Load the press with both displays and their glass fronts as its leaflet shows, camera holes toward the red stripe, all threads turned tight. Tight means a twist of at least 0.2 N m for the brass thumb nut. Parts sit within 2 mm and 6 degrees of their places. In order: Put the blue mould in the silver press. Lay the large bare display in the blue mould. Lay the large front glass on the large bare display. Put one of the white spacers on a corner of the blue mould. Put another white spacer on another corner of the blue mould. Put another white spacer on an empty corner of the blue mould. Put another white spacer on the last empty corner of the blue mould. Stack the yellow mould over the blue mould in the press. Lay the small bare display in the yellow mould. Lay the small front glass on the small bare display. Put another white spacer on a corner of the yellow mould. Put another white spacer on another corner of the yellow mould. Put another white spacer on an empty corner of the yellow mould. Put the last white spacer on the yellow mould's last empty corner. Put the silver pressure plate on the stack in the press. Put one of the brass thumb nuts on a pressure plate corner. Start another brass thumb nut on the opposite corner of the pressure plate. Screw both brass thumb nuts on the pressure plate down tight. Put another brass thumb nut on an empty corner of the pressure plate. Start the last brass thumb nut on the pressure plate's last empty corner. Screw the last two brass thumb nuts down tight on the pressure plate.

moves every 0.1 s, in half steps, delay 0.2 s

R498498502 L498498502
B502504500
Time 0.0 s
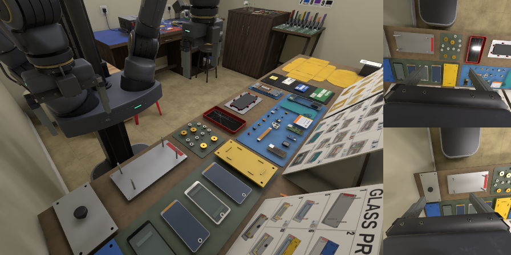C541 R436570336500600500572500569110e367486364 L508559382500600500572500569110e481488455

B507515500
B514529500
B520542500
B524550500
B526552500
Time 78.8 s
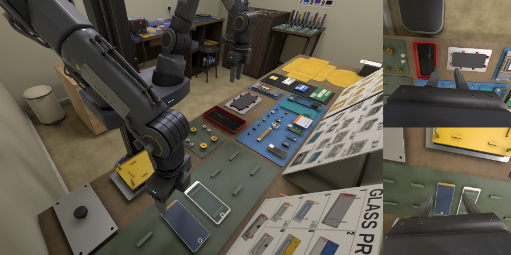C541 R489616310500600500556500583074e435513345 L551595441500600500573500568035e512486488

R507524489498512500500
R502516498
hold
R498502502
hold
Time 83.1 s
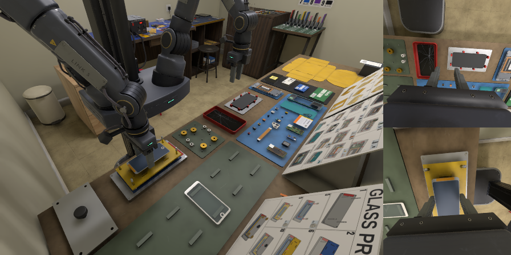C541 R462621348500600500430500571061e415500352 L551595441500600500573500568035e512486488

hold
R498508500
R498516502
R498520502
R500516502
R500512502
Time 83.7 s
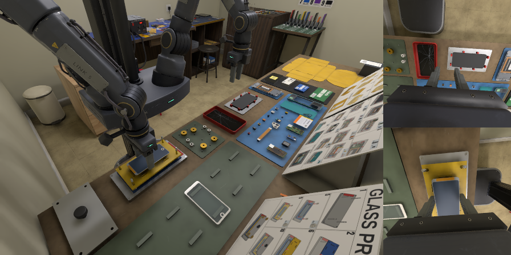C541 R462623348500600500430500571061e416502351 L551595441500600500573500568035e512486488

R500508500
hold
R498502500
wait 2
R498502500500500500513
hold
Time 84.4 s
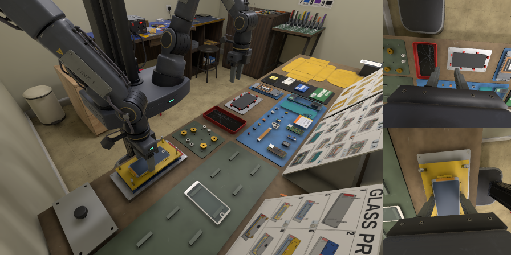C541 R462626348500600500430500571061e418503350 L551595442500600500573500568035e512486488

hold
hold
hold
hold
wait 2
R498492500500502500500
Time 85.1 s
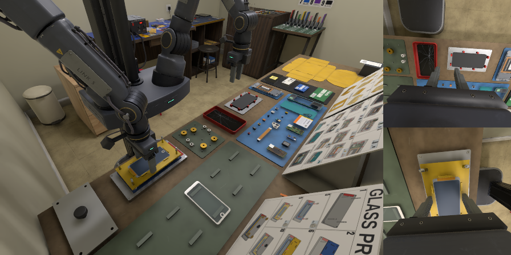C541 R462626347500600500430500571074e418503350 L551595442500600500573500568035e512486488

R502482500500504500500
R511466495500512500500
R523458487500522500500
R540454479500536498500e497494508
R551460472500548500500
R562470465500562500500
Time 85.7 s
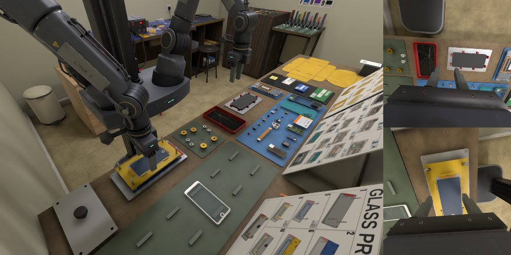C541 R465620346500600500436500577074e416500352 L551595442500600500573500568035e512486488

R570482462500570500500
R578490459500574500500
R578496457500574500500
R576498459500572500500
R576500459498574498500
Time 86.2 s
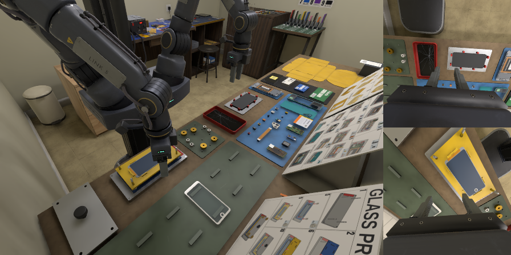C541 R481613337500600500486500599074e424503351 L551595441500600500573500568035e512486488

R574506459498572498500
R570514460500570500500
R560524465500560500500
R551532472498548500500
R534536482498534498500
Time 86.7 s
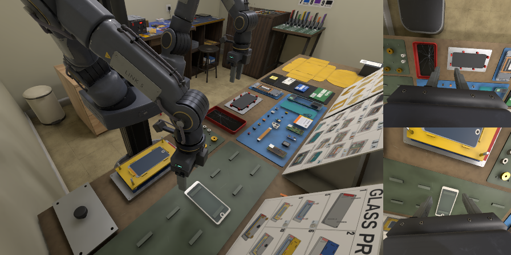C541 R502615325500600501553500585074e444513350 L551595442500600500573500568035e512486488

R521534488500522498500
R509524493500512498500
R502516498
hold
R498502500
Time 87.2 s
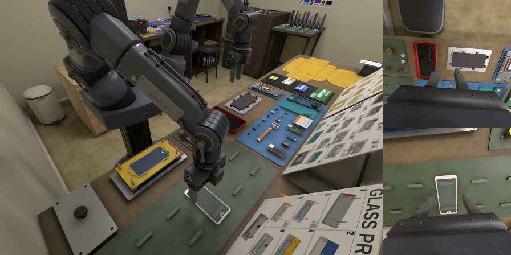C541 R509623321500600500571500570074e451520349 L551595442500600500573500568035e512486488

hold
hold
R498522500
R498542500
R496546500
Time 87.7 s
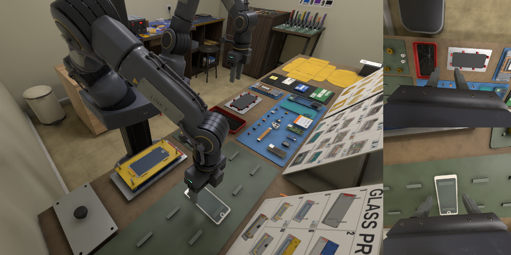C541 R509624321500600500571500570074e451520348 L551595442500600500573500568035e512486488

R498530500
R498516502
hold
hold
R498496500500500500483
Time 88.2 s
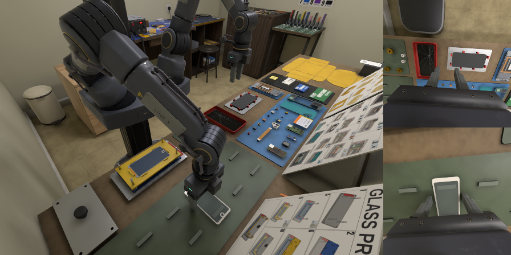C541 R509633321500600500571500570074e454525347 L551595442500600500573500568035e512486488

hold
hold
hold
hold
hold
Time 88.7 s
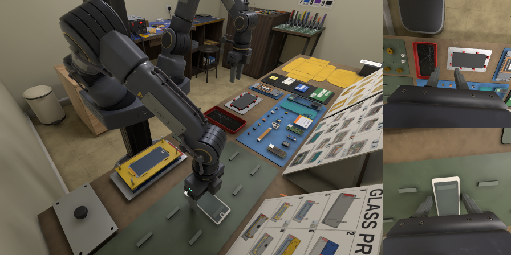C541 R509633321500600500571500570068e454525347 L551595442500600500573500568035e512486488

hold
R498500500500500500495
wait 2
R498488502
R498476502
R493456505500494500500
R483442510500484500500
R470432516500472500500e454452505
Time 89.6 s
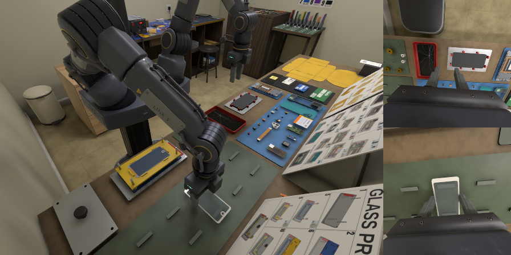C541 R509628321500600500570500571061e452522348 L551595442500600500573500568035e512486488

R457434525500460500500e442448505
R439446533500446500500
R430462538500436500500
R422480541500428502500
R418492543500426502500
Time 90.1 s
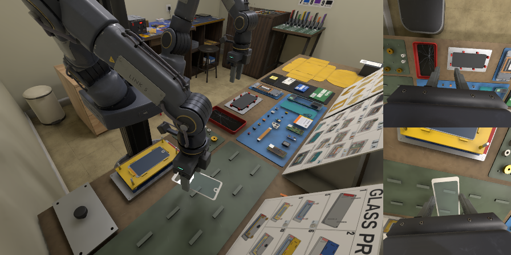C541 R499615327501600500543500590061e441511349 L551595442500600500573500568035e512486488

R419498545500424500500
R417500548500424500500
R419502545500424502500
R421506545500426502500
R430512540502434500500
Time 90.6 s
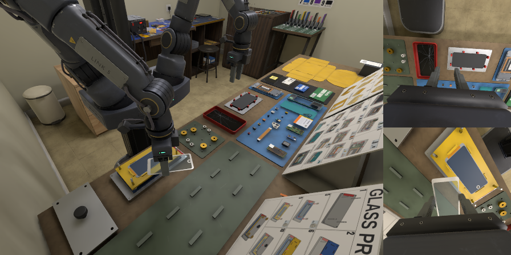C541 R476613339500600499471501596061e421501353 L551595442500600500573500568035e512486488

R440518535502444500500
R457520525500458500500
R468522518500470500500
R481520510500484500500
R491516505
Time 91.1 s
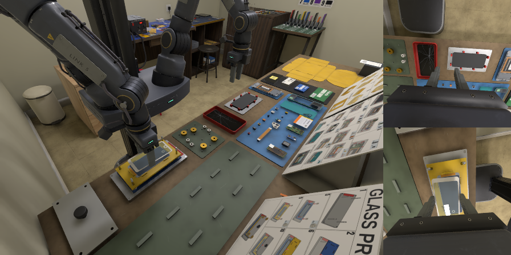C541 R464617347500600500433500574061e413499354 L551595441500600500573500568035e512486488

R498508500
hold
R500500500
R498500502
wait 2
R498508502
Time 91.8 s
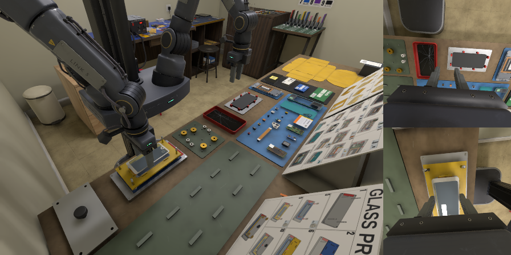C541 R462621348500600500430500571061e414500352 L551595441500600500573500568035e512486488

R498516504
R500518504
R500514502
R498512500
R498508500
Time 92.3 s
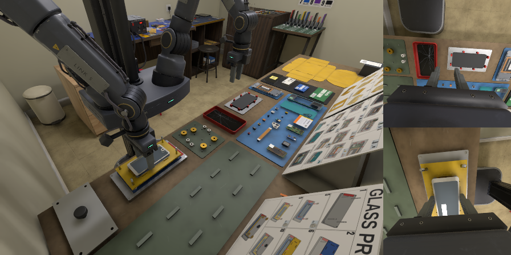C541 R462624348500600500430500571061e416501351 L551595441500600500573500568035e512486488

hold
hold
R498500500500500500513
hold
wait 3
R500500502
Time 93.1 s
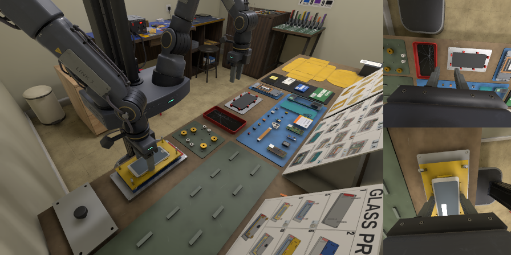C541 R462625348500600500430500571062e417502350 L551595442500600500573500568035e512486488

hold
hold
hold
R500490502
R503480506500502500500
R514468515500508500500
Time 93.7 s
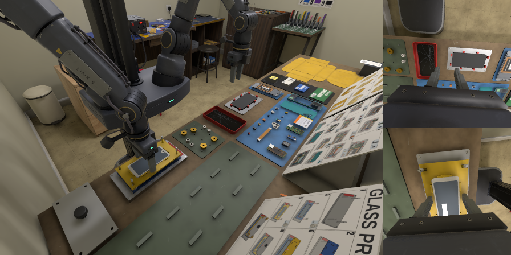C541 R462625348500600500430500571074e417502350 L551595441500600500573500568035e512486488

R527460525500514500460
R547456541500522500460
R561462556500528500460
R578472570500538500460
R592482580500544500471e575504520
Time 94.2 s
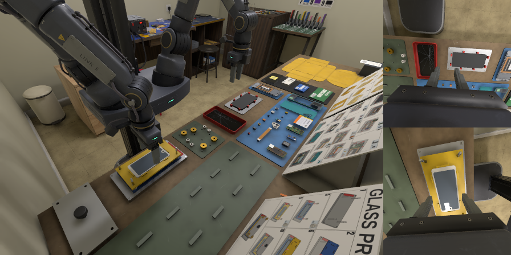C541 R468617353500600500437500578068e417499355 L551595442500600500573500568035e512486488

R596490586500546500500e587510522
R599496587500548500500
R599498587500548500500
R598502585500548500500
R594508582500546498500
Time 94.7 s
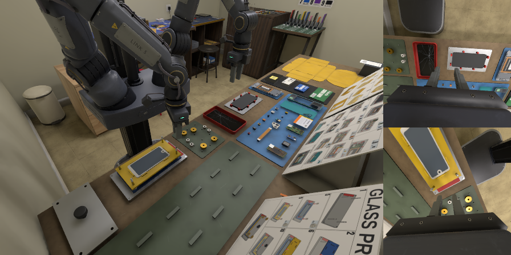C541 R491613372500600500470500595024e437499361 L551595441500600500573500568035e512486488

R587516577500542498500
R570524565502534498500
R556532552502528498500
R538536532500520498500
R525534521500512498500
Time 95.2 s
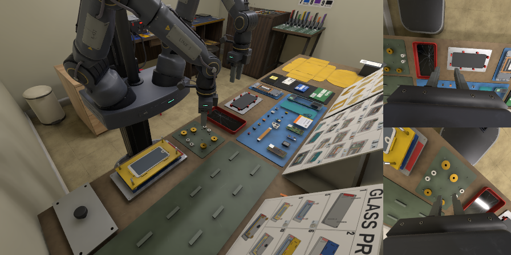C541 R515616392499600500508500600024e460505374 L551595442500600500573500568035e512486488

R509524509500506498500
R502514504
R498506500
hold
hold
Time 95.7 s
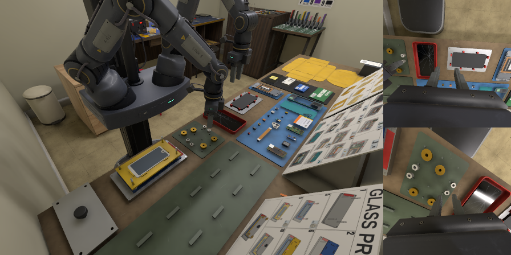C541 R521624397500600500518500598024e468510378 L551595442500600500573500568035e512486488

hold
hold
hold
R496498498
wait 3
R498520500
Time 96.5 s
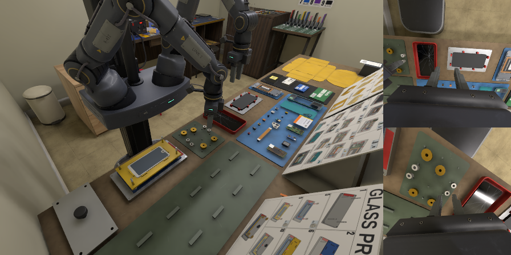C541 R521624397500600500518500598024e468510378 L551595442500600500573500568035e512486488

R496540500
R496542500
R496530500
R498516500
hold
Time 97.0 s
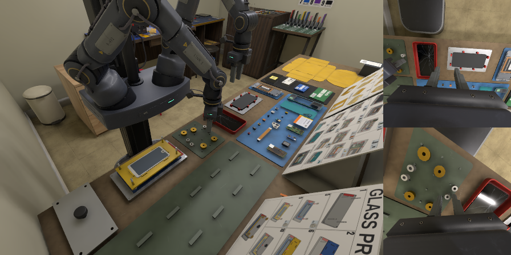C541 R520630397500600500518500598024e471513378 L551595442500600500573500568035e512486488

hold
R498498500500502500486
hold
hold
hold
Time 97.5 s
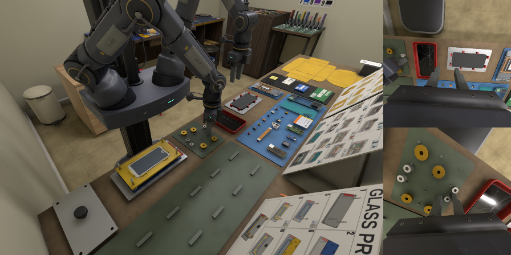C541 R520632397500600500519500598024e472515379 L551595442500600500573500568035e512486488

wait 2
R496490500500500500496
R496476498500500500504
R493456493
R486442485
R473432473
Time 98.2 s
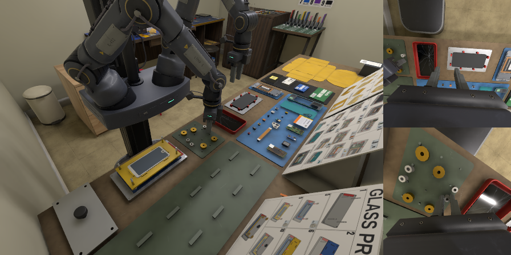C541 R520629397500600500519500598014e470512378 L551595442500600500573500568035e512486488

R457432457e433458463
R440442436
R427458422
R415478409
R410494401
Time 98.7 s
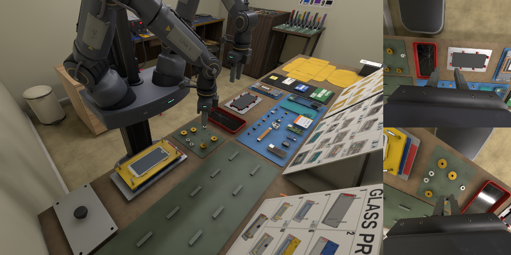C541 R510614386500600500519500598014e452501370 L551595442500600500573500568035e512486488

R406500398
R406502398
R406502400
R406502400
R408502402
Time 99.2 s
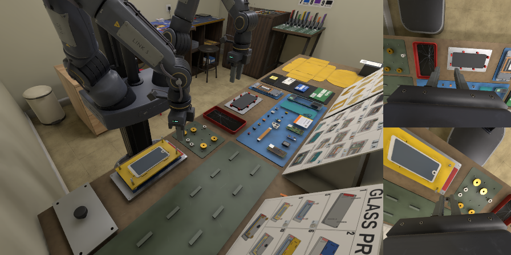C541 R489613363500600500519500598014e435497362 L551595442500600500573500568035e512486488

R411502403
R417502411
R427502422
R443502440
R457500455
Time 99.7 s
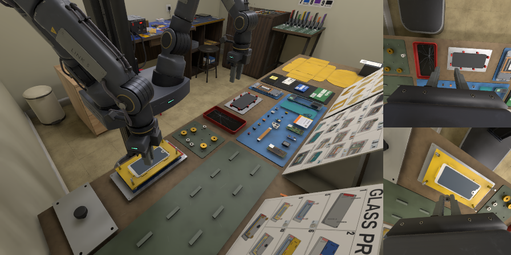C541 R466613338500600500519500598014e417497357 L551595441500600500573500568035e512486488

R473498471
R484498486
R493500495
hold
hold
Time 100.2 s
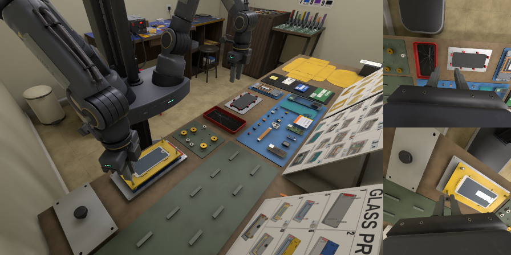C541 R456614328500600500519500598014e411497356 L551595441500600500573500568035e512486488

R500500502
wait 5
R500500504
hold
hold
hold
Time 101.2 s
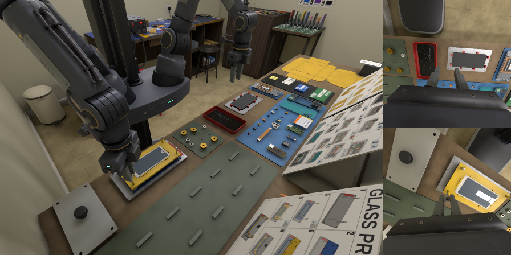C541 R456614328500600500519500598014e411498355 L551595441500600500573500568035e512486488

R498500502
R498504502
R498510502
R498514502
R498510500
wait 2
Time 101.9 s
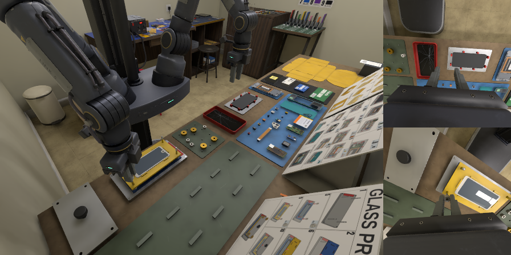C541 R456616328500600500519500598014e412498354 L551595441500600500573500568035e512486488

R498498502
R498502502
R498518502
R500534502
R500536502
R498526500
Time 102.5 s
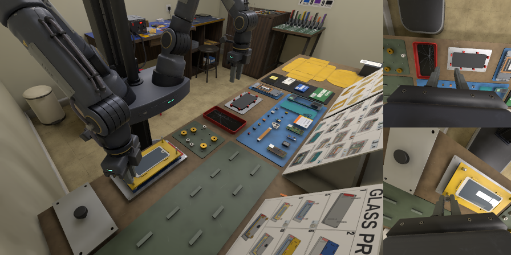C541 R456619328500600500519500598014e413499353 L551595442500600500573500568035e512486488

R498512502
hold
hold
hold
R498498502500500500511
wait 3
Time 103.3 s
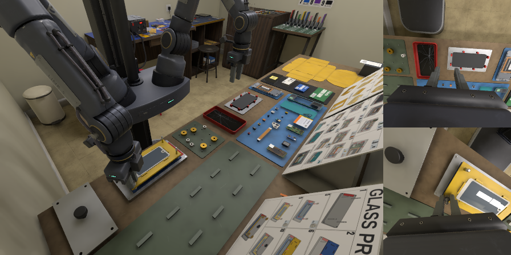C541 R456624328500600500519500598014e415502350 L551595441500600500573500568035e512486488

R500500500
R500500500
hold
hold
R498488502
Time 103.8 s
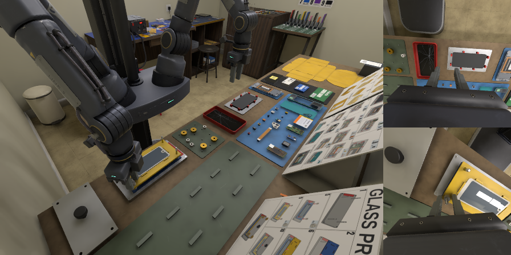C541 R456624328500600500519500598025e416502350 L551595441500600500573500568035e512486488

R498474502
R500458502
R503446506
R512442517
R524444532
R538456552
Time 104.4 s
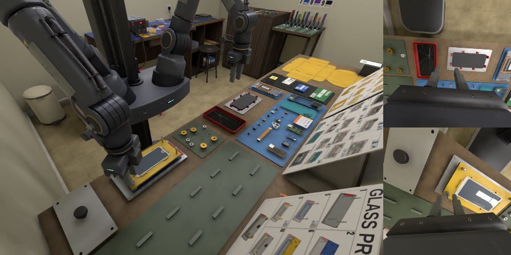C541 R456617328500600500519500598025e412498354 L551595441500600500573500568035e512486488

R552470571
R569484591e533494510
R578494602
R587498613
R588500617
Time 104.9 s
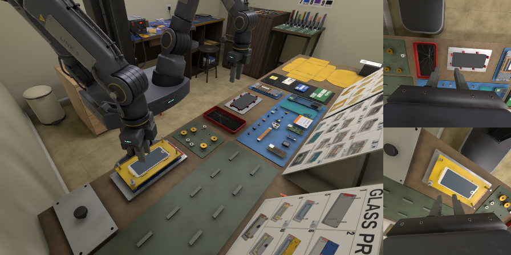C541 R468607342500600499519501598025e414494361 L551595442500600500573500568035e512486488

R590498619
R588500617
R586500615
R585500613
R581500608
